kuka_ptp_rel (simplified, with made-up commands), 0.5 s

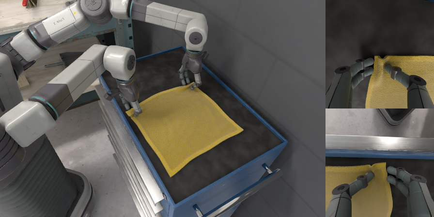R joints 121 -15 -94 70 105 -83 -55, 543 245 977, 6 9 -99, -76 64 1, 29, tips 0 -22 143, 12 24 145, -12 23 145. L joints -44 142 31 49 -47 81 -46, 717 450 975, 1 0 -100, 77 -64 1, 24, tips 0 20 143, 12 -21 145, -12 -21 145. Torso joints 165. Camera 789 -273 1605, -17 65 -74, 96 28 3

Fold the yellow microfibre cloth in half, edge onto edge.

R: PTP_REL {A1 -0.19, A2 0.91, A3 0.05, A4 0.53, A5 -0.19, A6 0.09, A7 -0.32}
R: GRIP(0.0)
R: SET_thumb({thumb_x 0.0, thumb_y 8.7, thumb_z -1.1})
R: SET_index({index_x 0.0, index_y -9.4, index_z -1.2})
R: SET_middle({middle_x 0.0, middle_y -8.6, middle_z -1.0})
L: PTP_REL {A1 -0.74, A2 1.00, A3 0.20, A4 -1.24, A5 0.56, A6 0.27, A7 -0.04}
L: GRIP(1.4)
L: SET_thumb({thumb_x 0.0, thumb_y -7.3, thumb_z -0.4})
L: SET_index({index_x 0.0, index_y 6.2, index_z -0.6})
L: SET_middle({middle_x 0.0, middle_y 7.5, middle_z -0.3})
